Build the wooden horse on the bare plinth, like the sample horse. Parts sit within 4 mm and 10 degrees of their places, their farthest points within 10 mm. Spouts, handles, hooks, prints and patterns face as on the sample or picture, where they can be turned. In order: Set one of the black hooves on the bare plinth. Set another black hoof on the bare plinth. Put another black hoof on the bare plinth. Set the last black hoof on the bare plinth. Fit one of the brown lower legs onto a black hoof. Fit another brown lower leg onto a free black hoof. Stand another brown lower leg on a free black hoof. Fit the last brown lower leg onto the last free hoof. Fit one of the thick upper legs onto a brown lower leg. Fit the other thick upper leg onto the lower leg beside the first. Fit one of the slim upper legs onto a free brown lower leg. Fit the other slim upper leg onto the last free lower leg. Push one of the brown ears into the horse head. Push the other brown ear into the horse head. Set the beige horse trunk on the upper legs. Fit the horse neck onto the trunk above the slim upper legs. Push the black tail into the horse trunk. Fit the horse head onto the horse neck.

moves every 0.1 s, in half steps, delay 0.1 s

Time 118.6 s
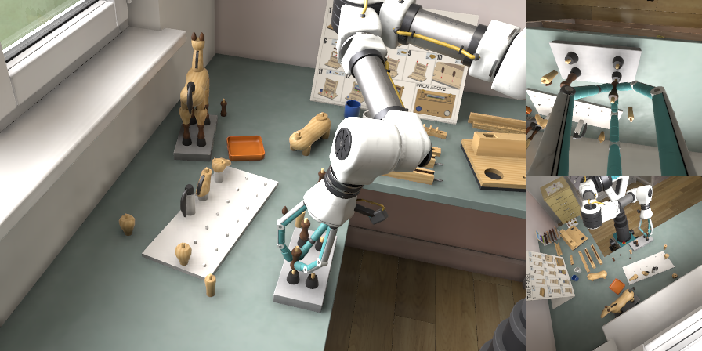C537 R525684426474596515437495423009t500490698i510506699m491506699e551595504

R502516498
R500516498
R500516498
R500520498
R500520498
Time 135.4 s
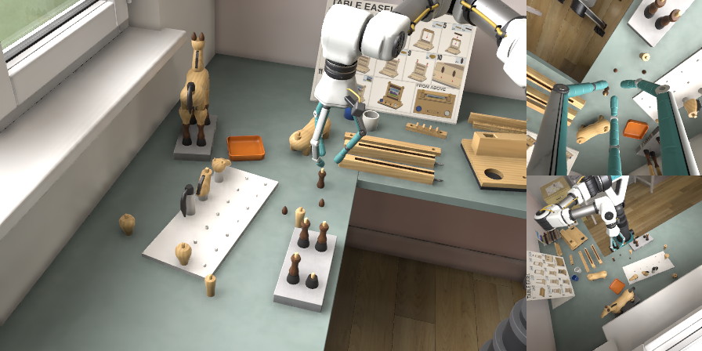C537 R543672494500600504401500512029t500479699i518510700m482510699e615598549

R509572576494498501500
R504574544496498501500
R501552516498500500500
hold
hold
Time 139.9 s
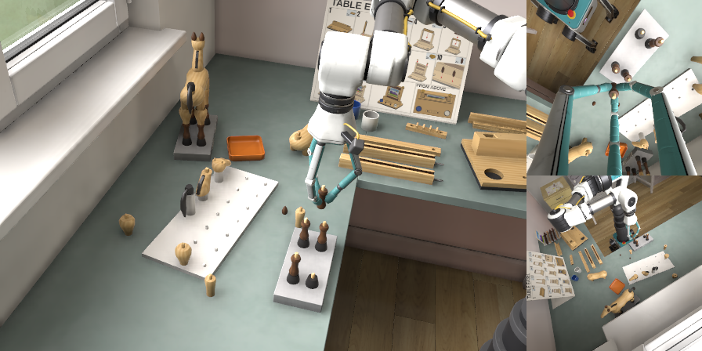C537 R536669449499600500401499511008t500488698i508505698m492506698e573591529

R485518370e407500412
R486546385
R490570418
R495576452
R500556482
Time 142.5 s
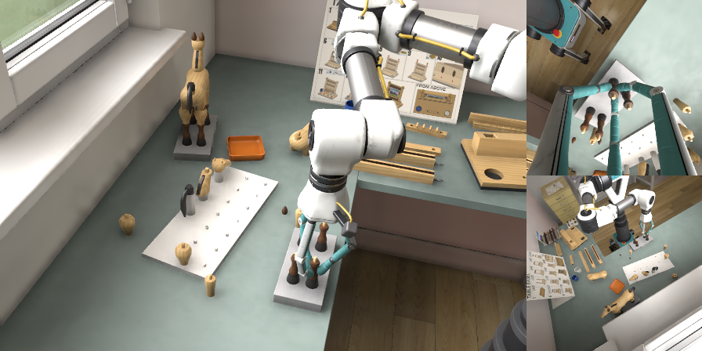C537 R533687423499600502401499511008t500488698i508505698m492506698e555600510

hold
Ri480489491m519486490
hold
hold
R504496499t500508498i490494496m510493496
R504490499t500501500i500500501m500501500
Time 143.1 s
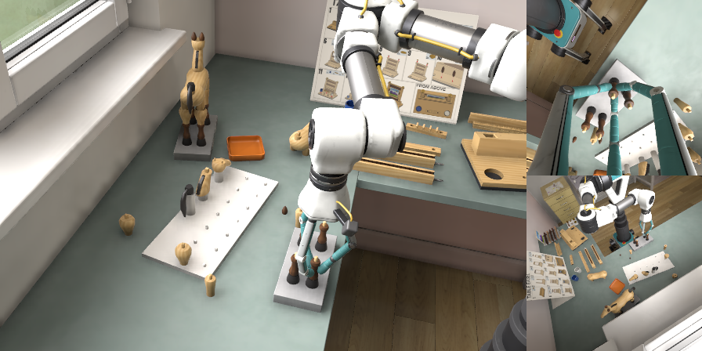C537 R533687424499600502401499511008t500488699i509505698m491505698e555600510

R504464499t500499500i501501500
R500436500t500498500i501501500m499501500e507458507
R488420502500500502500t500497500i501500499m498501500e509448506
R471424508499500504500t500499499i500500499m499500499e511456506
R441442520499500504500t500492500i508504500m492504500e512474510
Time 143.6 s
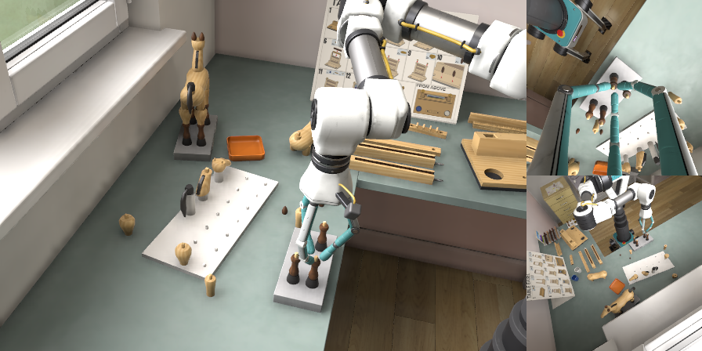C537 R531675425498600501401498511015t500485699i511506699m489507699e556592511

R411462534499500506500t500488501i512507501m488506501e512486512
R392480541501500506500m489506501
R383492545502500508500t500494500i506504500
R383500545500500508500t500498500
R381506546500500510500
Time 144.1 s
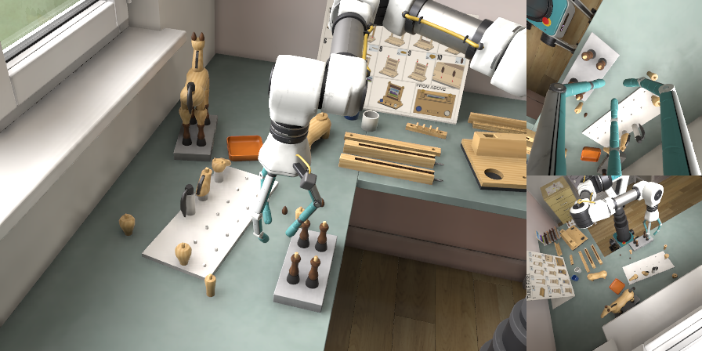C537 R509671433494600501401494511042t500472699i523514699m477514699e557591512

R381508546500500510500i501500500m499500500e493516493
R383512545502498510500e487514486
R382514543502500510500e484514481
R382516543500500510500e481520477
R383518545500500510500e481524475
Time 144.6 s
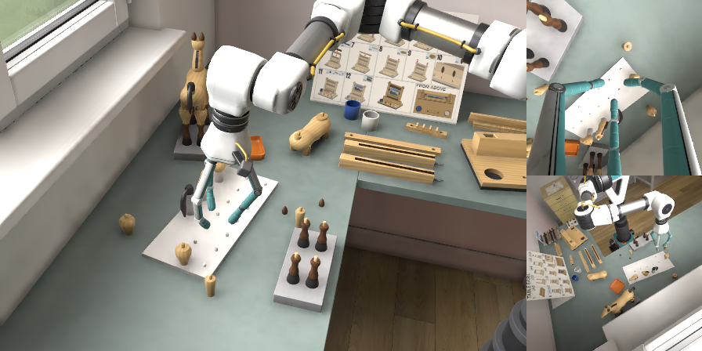C537 R482674443488599501401488511043t500472700i524514699m476514699e554595509

R384520545500500510500e478526470
R384524545500500510500e474528462
R384524543500500510500e471532455
R386528543500500510500e469532447
R390530542502500510500e467534437
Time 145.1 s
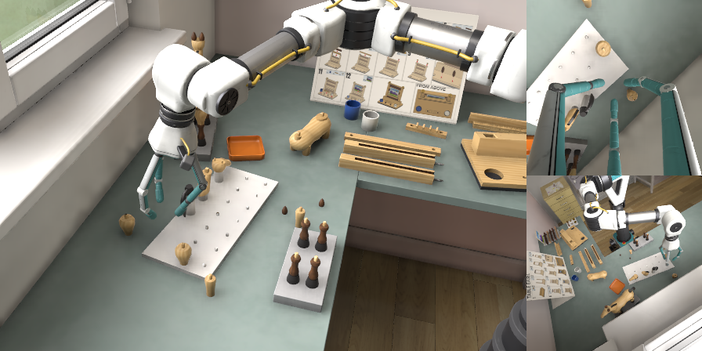C537 R456679453482598500402482511043t500472700i524514699m476514699e549600500

R409534534502500510500e470534441
R433532523e478532451
R465522511e488522470
hold
hold
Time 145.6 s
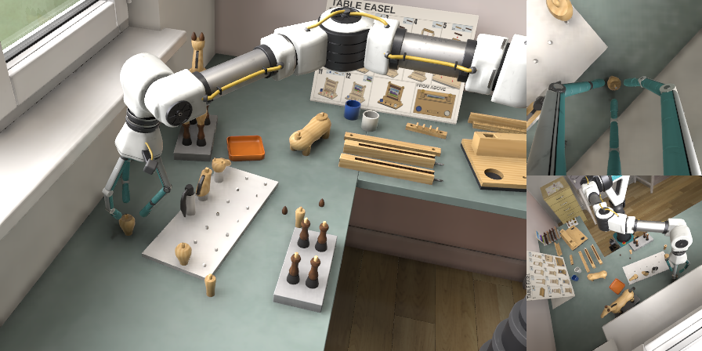C537 R442685459479598500403479511043t500472700i524514699m476514699e544605491

R502498498
hold
hold
R497516496
R495534497
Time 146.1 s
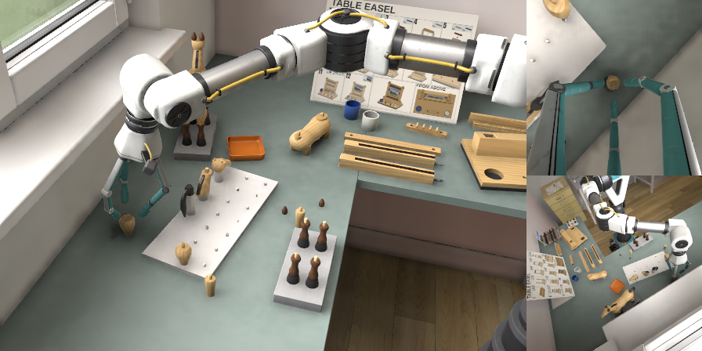C537 R442686459478598501403478511043t500472700i524514699m476514699e544605491

R493544497
R496538499
R498520498
R502508498
hold
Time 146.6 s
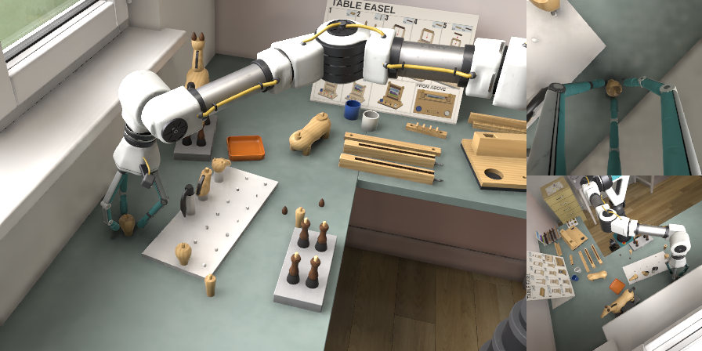C537 R440693459478598501403478511043t500472700i524514699m476514699e543610488

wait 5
R502496500
hold
hold
R504496497t500506500i496498500m505497500
Rt500510500i491495500m509495500
Rt500506498i492496498m508496498
Rt500501500i499500500m501500500
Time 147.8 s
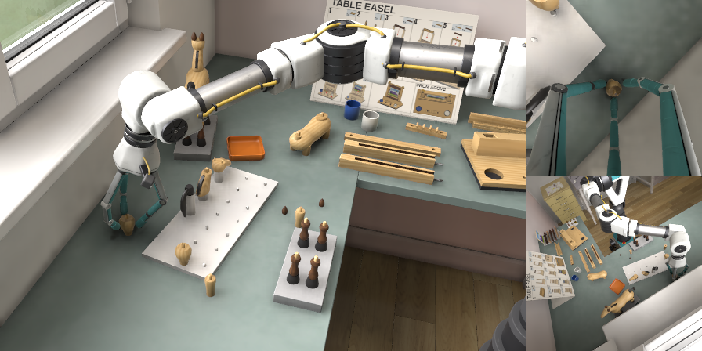C537 R441693459478598501403478511030t500479700i519511699m482511699e543610488

Rt500506498i494497498m506496498
Rt500515497i484490495m517490495
Rt500523493i472484489m528484489
Rt500523492i471483488m529483488
Rt500520492i471483487m527485488
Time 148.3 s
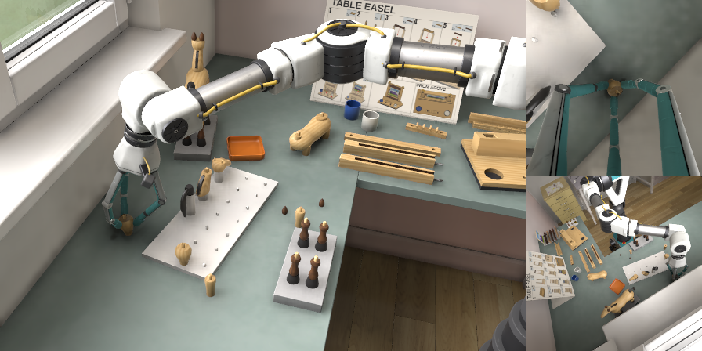C537 R440692459478598501403478511022t500485698i517510699m485507698e543609488

Rt500515494i473483488m526490489
Rt500512496i475483490m524493491
Rt500511497i476483490m525493491
Ri475483489m525494490
Rm525495491
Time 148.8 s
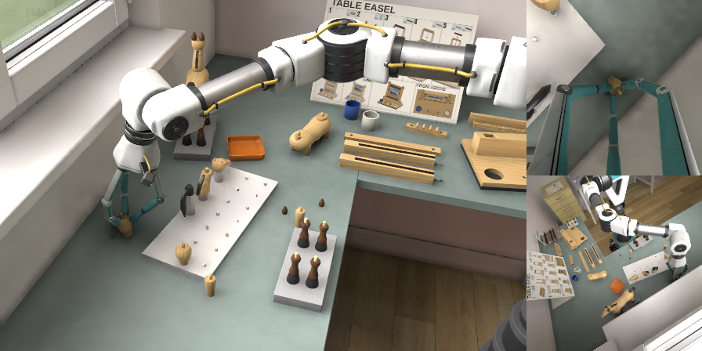C537 R440692459478597501403478511019t500488697i517511699m486506698e543609488

R505508495501500504500t500511497i476484490m524496492
R509510494506500511500t500510496i476485490m523497492
R515510493510500520500
R519512492513500526500t500508497i475487490m520496493
R520514490514500528500t500509498i473487490m521495493e524502548
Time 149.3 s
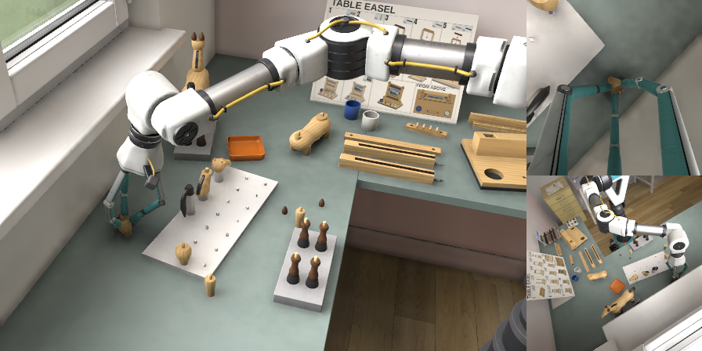C537 R441692458470595505405470510019t500489696i520510699m489508697e546609495

R520514490513500526500t500511497i468485487m523493491
R517514491510500518500m524493491
Rt501510496i470486488m524494491
R505510495501500504500t501508497i471487489m523495492
Rt501507498i472487490m521495493
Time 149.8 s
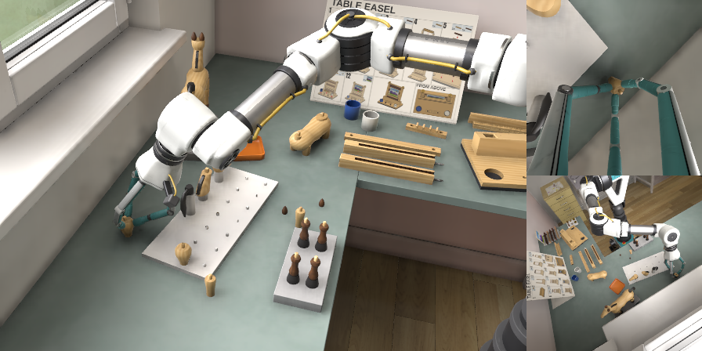C537 R443692458455589511411455507019t500489696i519511699m489509697e549609501

hold
hold
R502502498t500503499i486494496m511498497
R502496498t500500499i500500501m501500500
R498494498499500494500t500499500i501500500m499501500
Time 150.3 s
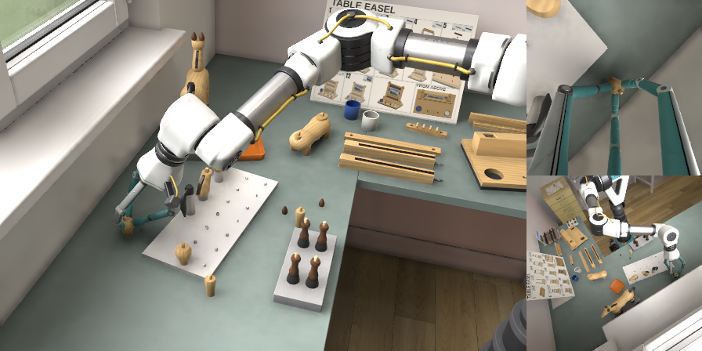C537 R443692458455589511411454508019t500489697i519511699m488509698e549609501

R494494499498500490500t500498500i501501500m498501500
R488494500494500481500t500498500i501501499m498501500
R484496501493500473500t500497500i501501499m498501500
R484498501490500467500t500489502i506504500m491504501
R487502498489500465500t500487502m491504501
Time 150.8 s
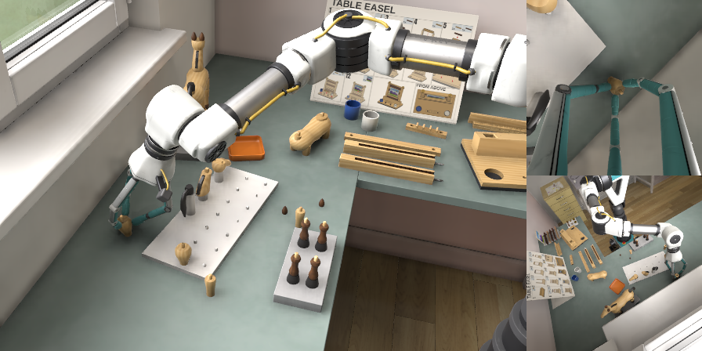C537 R441692458466594508407466509026t500485697i522513699m485511698e545608493

R492504500488500468500t500489502i504502500m492503501
R495506497490498469500t500494501i501500500
R500504498492500481500i498499500m498501501
R503500495496500491500
R504496499500500498500
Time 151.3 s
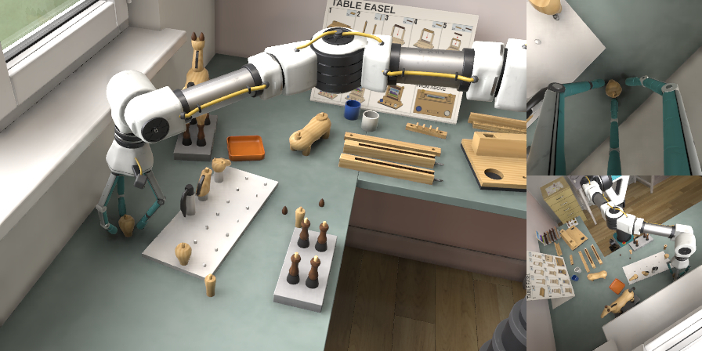C537 R440694457487599500401487510045t500472699i526515699m476514700e540611477

hold
hold
hold
R504498499
hold
Rt500505500i496497500m505496499
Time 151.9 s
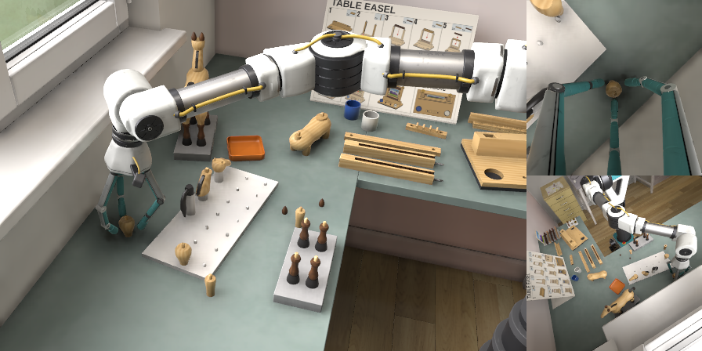C537 R440694457487599500401488510045t500472699i525515699m475515700e540611477

R504500499t500510500i491494500m510494499
R506502499t500503499i496497499m505497498
Rt500510497i487492496m513492496
Rt500502500i497499500m502499500
Rt500511498i487493496m512493497
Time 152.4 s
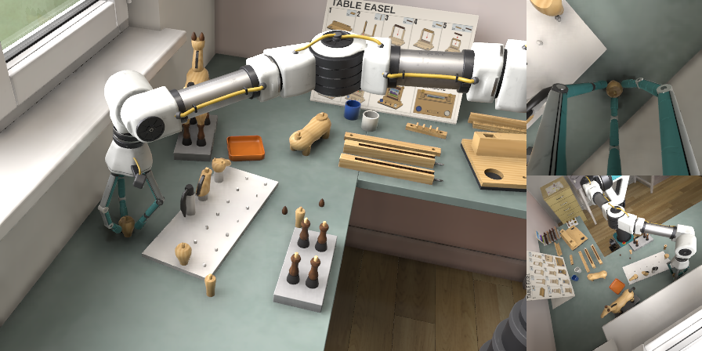C537 R441694458487599500401487510027t500479698i518510698m484509698e540611477

Rt500518494i477487491m522487491
Rt500522492i471483487m528483487
hold
hold
hold
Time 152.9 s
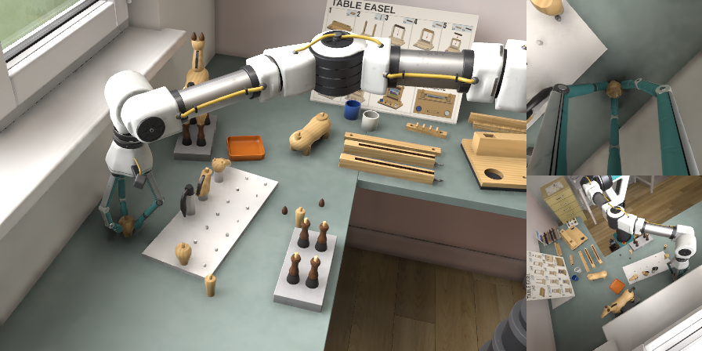C537 R441694458487599500401487510025t500482698i517510698m484510698e540611477

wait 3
R517476495
R532456488e511468545
R563438478
R593438466
R616444457500500498500
R625450453e541460586
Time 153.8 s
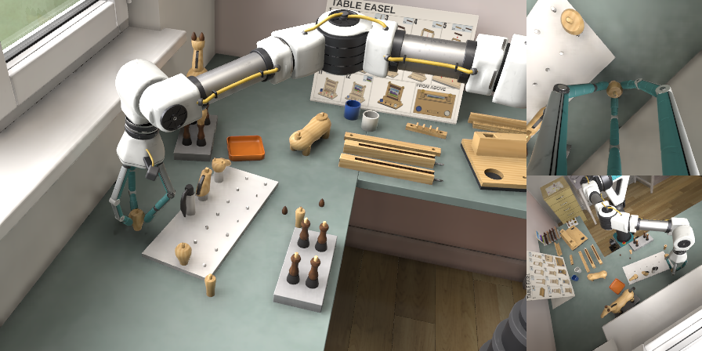C537 R452685454487599500401487510025t500482698i517510698m484510698e546602495

R629456450e538462570
R629458448e533464557
R629462448e532472549
R629464448501500496500m528484488e528476539
R629466448e527478535
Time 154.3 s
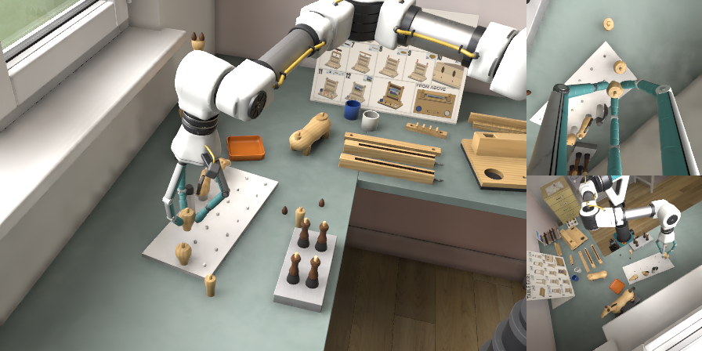C537 R479676444487599500401487510025t500482698i517510698m484510698e554594509

R630468448e524478528
R630470448e521478522
R629472448e518478519
R629476448e512482512
R623482450e507484505
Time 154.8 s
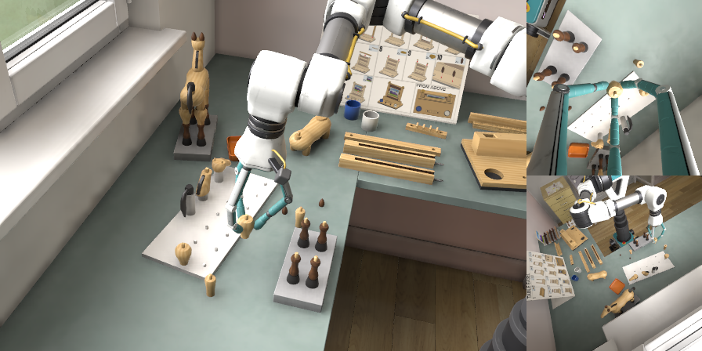C537 R507670433488599501401488510025t500482698i517510698m485510698e559589513

R606494459e505490503
R579504468
R547508481
hold
R505502495500500498500
